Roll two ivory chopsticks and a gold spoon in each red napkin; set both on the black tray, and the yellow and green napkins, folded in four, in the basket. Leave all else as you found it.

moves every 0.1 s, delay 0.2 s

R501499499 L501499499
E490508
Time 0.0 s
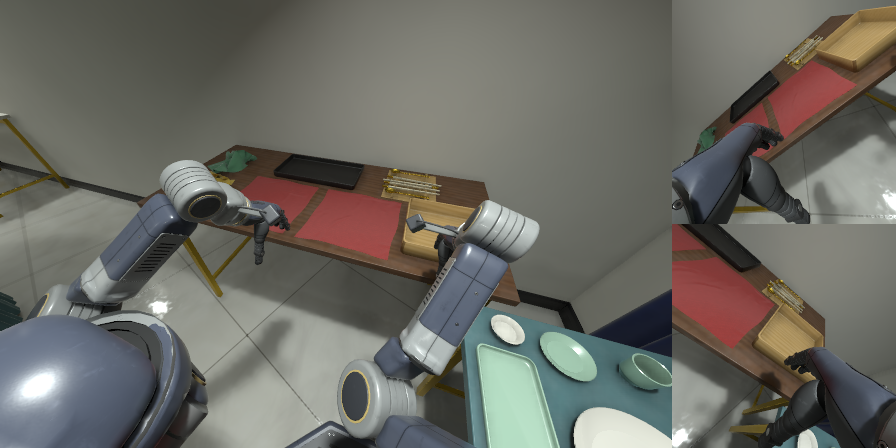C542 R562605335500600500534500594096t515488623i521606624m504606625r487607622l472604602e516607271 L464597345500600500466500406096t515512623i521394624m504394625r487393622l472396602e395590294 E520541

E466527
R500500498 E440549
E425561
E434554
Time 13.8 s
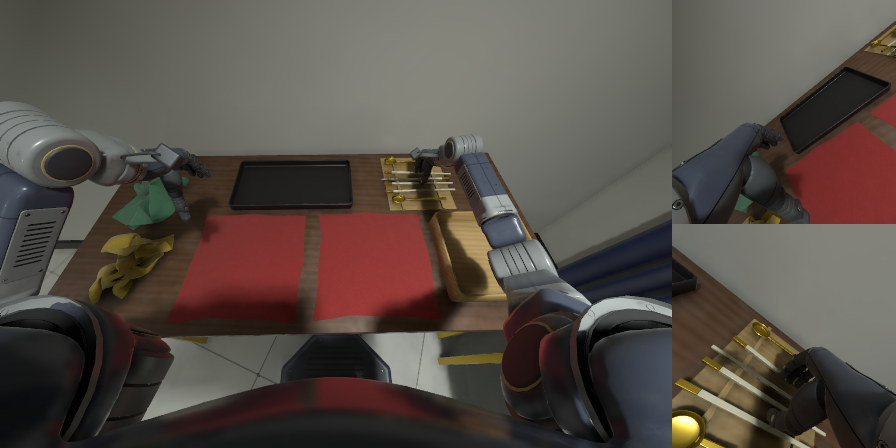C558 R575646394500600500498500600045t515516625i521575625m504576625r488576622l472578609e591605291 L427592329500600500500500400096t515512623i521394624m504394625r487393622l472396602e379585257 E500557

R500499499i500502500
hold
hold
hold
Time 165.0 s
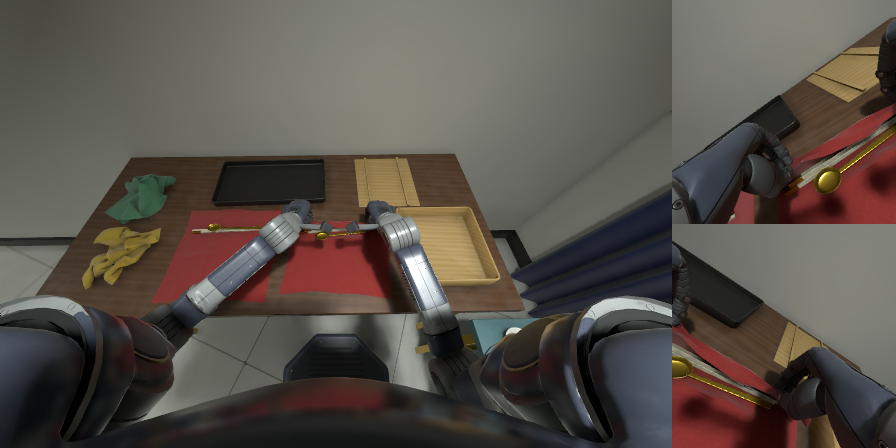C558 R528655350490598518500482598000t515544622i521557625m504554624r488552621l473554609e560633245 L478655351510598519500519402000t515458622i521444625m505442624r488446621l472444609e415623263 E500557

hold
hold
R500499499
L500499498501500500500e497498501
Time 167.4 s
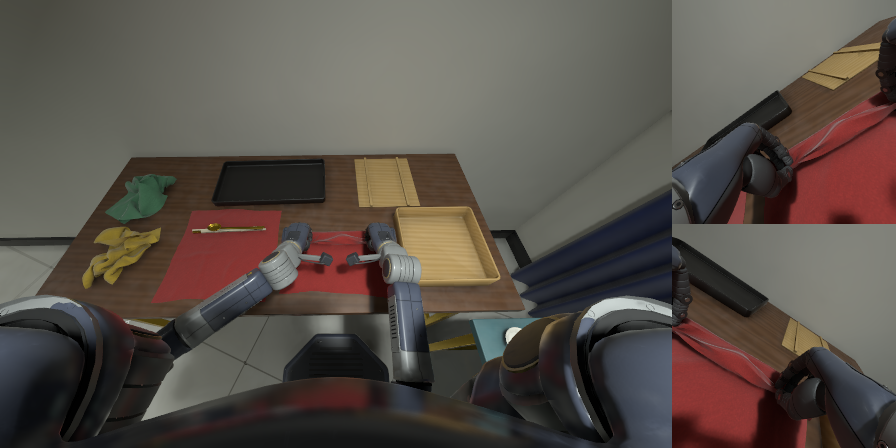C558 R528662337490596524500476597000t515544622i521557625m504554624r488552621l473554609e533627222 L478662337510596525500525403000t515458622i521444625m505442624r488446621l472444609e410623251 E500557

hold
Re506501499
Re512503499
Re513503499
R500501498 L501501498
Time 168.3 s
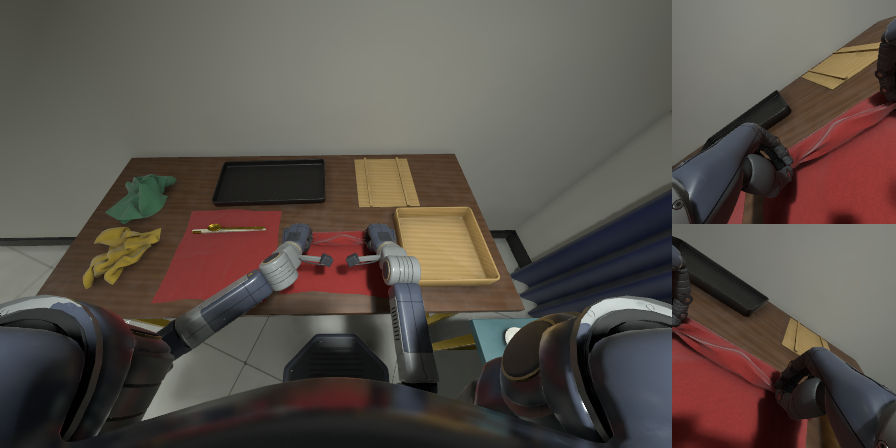C558 R528663336490596524500476597000t515544622i521557625m504554624r488552621l473554609e536628221 L478663336510596524499525403000t515458622i521444625m505442624r488446621l472444609e410623251 E500557

R500504495 L500504496
hold
L500500499
hold
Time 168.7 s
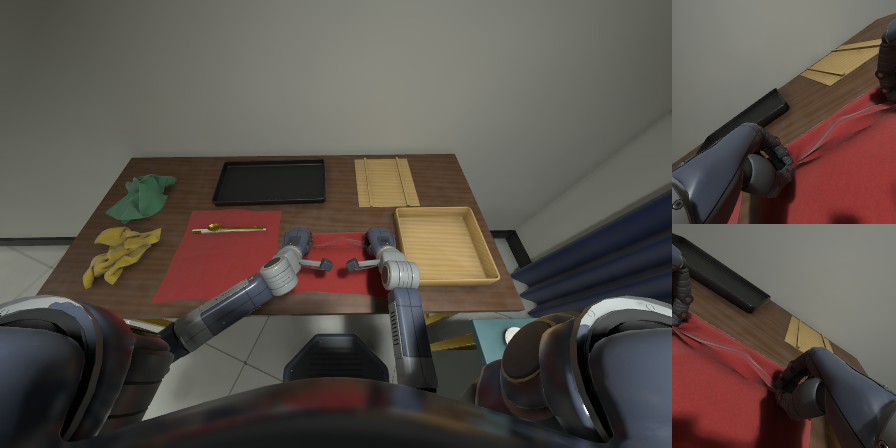C558 R528665334490596524500476597000t515544622i521557625m504554624r488552621l473554609e535626219 L478665335510596525499525403000t515458622i521444625m505442624r488446621l472444609e409622250 E500557

hold
R501499498 L501499498
R501499497t501505498i499494498m499500500r500502500l499502500 L500499497t500499500i499501499m499500500r499498500l500498500
R500499497t500494501i500502500m500506501r500508501l499508500 L500498496t500507502i500496501m499496501r499493500l500493500
R500498497t500489502i500504500m500506501r500509500l501506500 L500498497t500511502i500494501m500495501r500491500l500493500
R500495498t500482502i500511500m500512501r500512500l500512500 L500496498t500515502i500489501m500491501r500490500l500491500
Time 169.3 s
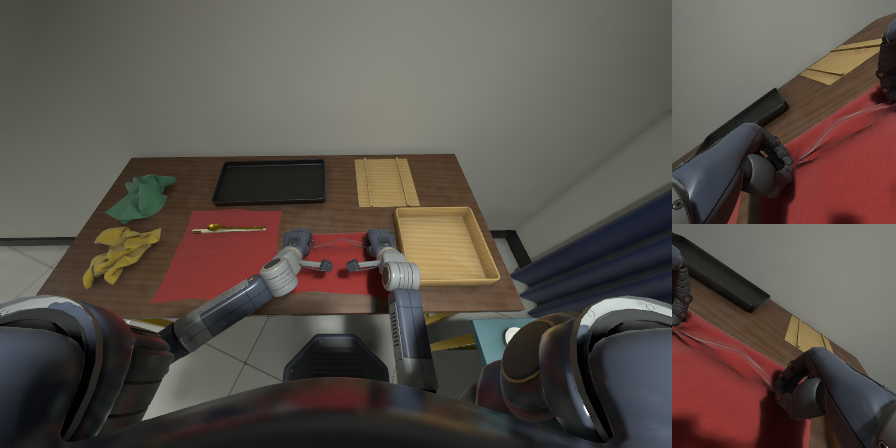C558 R528665334490596524500476597000t515544622i521557625m504554624r488553621l473554609e535626218 L478665334510596524499525403000t515458622i521444624m504442624r488446621l472444609e408622250 E500557

R500493499t500491502i500505501m500504501r500505500l500506500 L501493499t500507500i500496500m500497500r500496500l500495500
R500491500t500490500i500508500m500508500r500508500l500509500 L501490500t500508500i500493500m500494500r500493500l501491500
R501490501t500496500i500503500m500503500r500504500l500505500 L501489501t500503500i500497500m500498500r500497500l501496500
R501489503499500500500t500492500i500508500m500508500r500508500l500509500 L500490503499500500500t500508500i500492500m500493500r500492500l500492500
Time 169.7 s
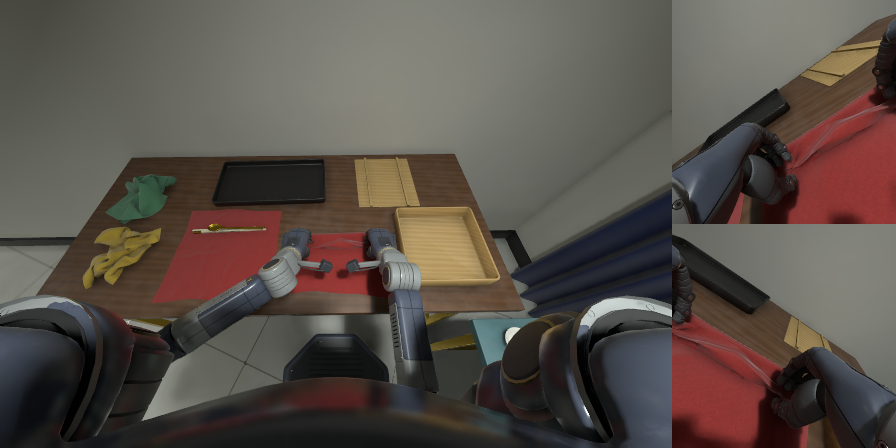C558 R528664333490596524500476597021t515529624i521565625m504565625r488565622l472566609e535626218 L478664334510596525500525403021t515471624i521435625m504435625r487435621l472434609e408622250 E500557

R500490504497500500500t500497500i500503500m500503500r500503500l500504500 L500491504497500500500t500504500i500497500m500497500r500497500l500497500
R500490506495500500500t500492500i500508500m500508500r500508500l500508500 L500490506495500500500t500509500i500492500m500491500r500492500l500492500
R501490508493500500500t500497500i500503500m500503500r500503500l500503500 L501490508493500500500t500503500i500497500m500496500r500497500l500497500e514508507
R501490509492500500500t500491500i500509500m500509500r500509500l500508500 L501490509491500500500t500508500i500492500m500491500r500491500l500492500
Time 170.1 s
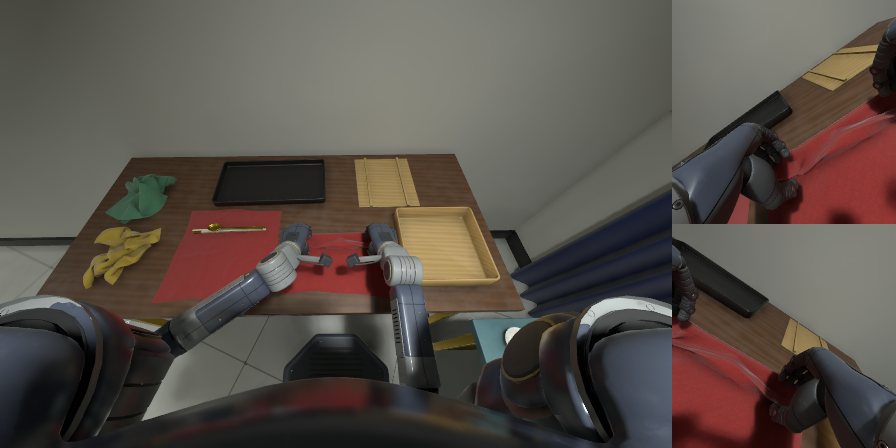C558 R528659335490597522500478597034t515522624i521571625m504571625r488572622l472574609e537627221 L478660335510597522500523403034t515478624i521428625m504429625r487428621l472426609e409622251 E500557

R501491509491500500500t500497500i500503500m500503500r500503500l500503500 L501491508491500500500t500503500i500497500m500497500r500497500l500497500
R500493508491500500500t500492500i500508500m500508500r500508500l501505500 L500493508492500500500t500508500i500492500m500493500r500492500l501495500
R500494507492500500500t500497500i500503500m500502500r500502500l500502500 L500494507492500500500t500503500i500497500m500498500r500497500l500497500
R501495505493500500500t500494500i500506500m500505500r500505500l501504500 L501494505494500500500t500506500i500495500m500495500r500495500l500496500
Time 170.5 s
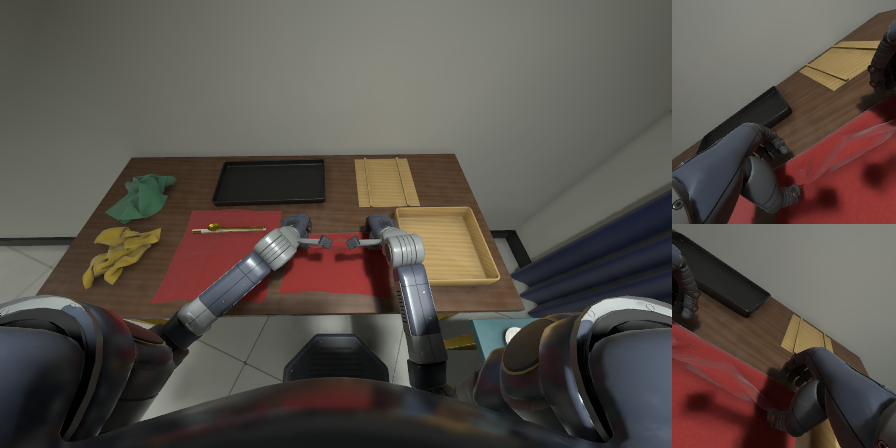C558 R528655338490599511500489599049t515515624i521579625m504579626r487580622l472582610e548633234 L478655338510599510500510401049t515485624i521421625m504421625r487420622l472419610e415625256 E500557

R501496503496500500500i500503500l500504500 L501496503496500500500l500497500
R500497500498500500500 L500498501l500497500
hold
hold
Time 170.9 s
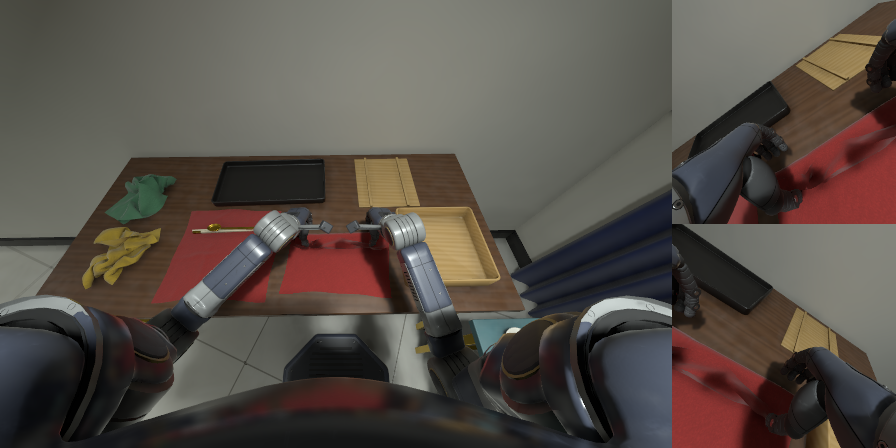C558 R528654340490600501500499600061t515509624i521585625m504584626r487585622l473587610e561633247 L478654340510599500499500400060t515491624i521416626m504416625r487415622l473414610e417624262 E500557

Rl500501500
R500500500
Re509499503
Re516498506
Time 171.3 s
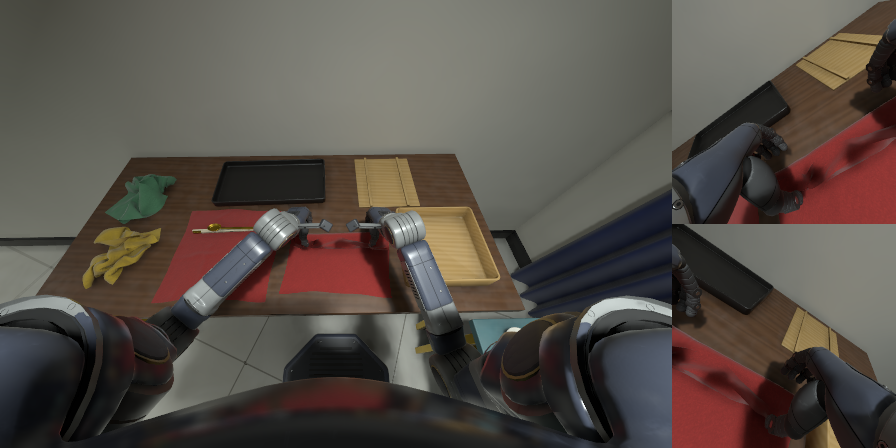C558 R528653340490600500500500600062t515508624i521585625m504585626r487586622l472589609e562633248 L478653341510599500499500400062t515492624i521415625m504415625r487415622l472412610e417624263 E500557

Re520497507
Re523495509 L500499499
Re527493512
Re530490514
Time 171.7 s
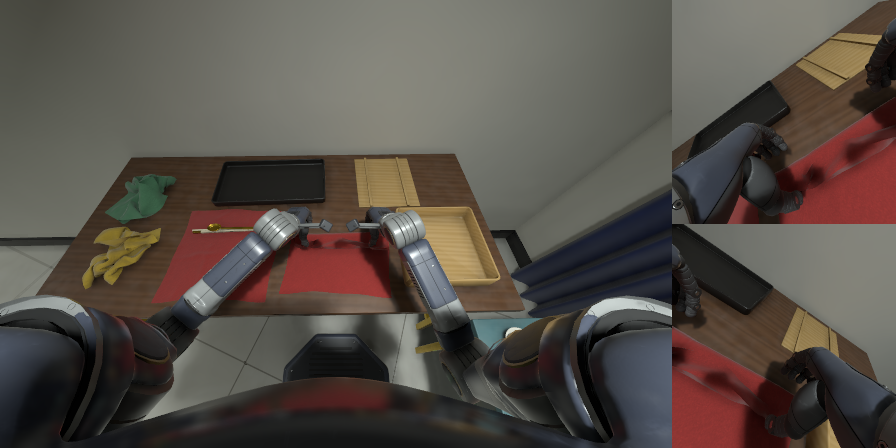C558 R528653340490600500500500600062t515508624i521585625m504585626r487586622l473588610e567632250 L478653341510599500500500400062t515492624i521415625m504415625r487415622l472412610e417624263 E500557

Re532487517
Re533485519
R500500499e525487515
Re511494507
